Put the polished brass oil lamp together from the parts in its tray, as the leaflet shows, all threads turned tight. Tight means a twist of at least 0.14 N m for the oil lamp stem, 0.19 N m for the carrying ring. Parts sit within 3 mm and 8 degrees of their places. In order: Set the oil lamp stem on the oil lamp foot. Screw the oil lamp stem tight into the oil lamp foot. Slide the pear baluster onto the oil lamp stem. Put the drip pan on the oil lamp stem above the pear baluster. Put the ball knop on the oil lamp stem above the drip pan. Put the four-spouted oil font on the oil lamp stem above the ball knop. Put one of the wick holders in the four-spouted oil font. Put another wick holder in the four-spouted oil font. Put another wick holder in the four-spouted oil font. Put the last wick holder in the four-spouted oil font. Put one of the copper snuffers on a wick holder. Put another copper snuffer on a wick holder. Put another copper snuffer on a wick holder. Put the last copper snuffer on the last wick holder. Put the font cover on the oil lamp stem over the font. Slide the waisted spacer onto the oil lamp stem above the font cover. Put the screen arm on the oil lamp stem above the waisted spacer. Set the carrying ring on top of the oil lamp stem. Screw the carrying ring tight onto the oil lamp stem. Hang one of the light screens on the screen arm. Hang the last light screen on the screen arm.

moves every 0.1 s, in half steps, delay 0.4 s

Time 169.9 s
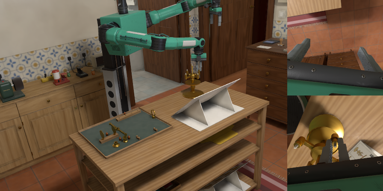C523 R591684762499600500598501482014e516609711 L636609815499600500472500596110e590577892

hold
hold
hold
R496498499
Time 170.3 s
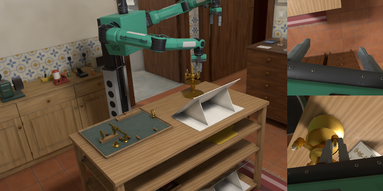C523 R591686762499600500598501482014e516611711 L636609815499600500472500596110e590577892

R494498499
R494498499
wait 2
R496498499500500500516
hold
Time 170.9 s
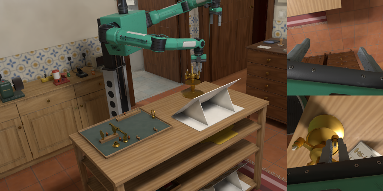C523 R591686762499600500598501482014e516610711 L636609815499600500472500596110e590577892

hold
hold
R496490501
R496472501
R496448497
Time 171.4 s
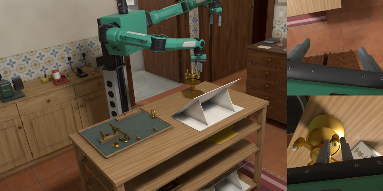C523 R591686762499600500598501482030e516610710 L636609815499600500472500596110e590577892

R493428491
R487412478
R476400457
R465396434
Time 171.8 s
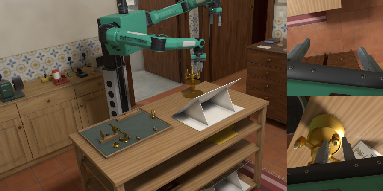C523 R591683762499600500598501482030e516609710 L636609815499600500472500596110e590577892

R455404417
R445416406
R438428399
R434438396
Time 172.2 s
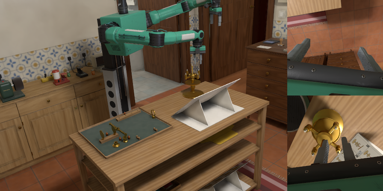C523 R589666757499600500598501482030e513600703 L636609815499600500472500596110e590577892

R429450392
R425458391
R421468390
R419478390e405488440
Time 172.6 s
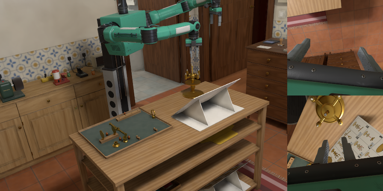C523 R578648739500600500598500482030e501590686 L636609815499600500472500596110e590577892

R417486392
R415492394
R413498395
R413504395
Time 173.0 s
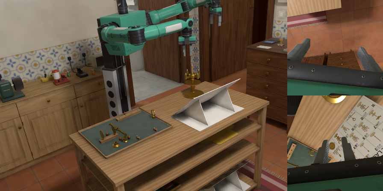C523 R564639716500600500598500482030e482586670 L636609815499600500472500596110e590577892

R410510397
R408516401e394512478
R408522401e399510485
R409528405e400512491
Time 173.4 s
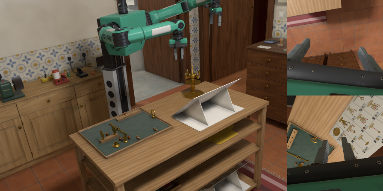C523 R546637693499600500598501482030e459586660 L636609815499600500472500596110e590577893

R409534407
R407538410
R408544413
R408550417498500498500
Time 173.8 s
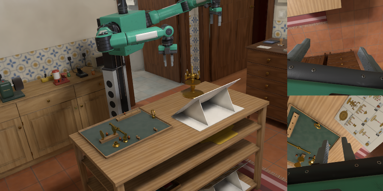C523 R527640671499600500598501482030e435588654 L636608815499600500472500596110e590577893

R409554419
R409560421
R414566427
R414574431
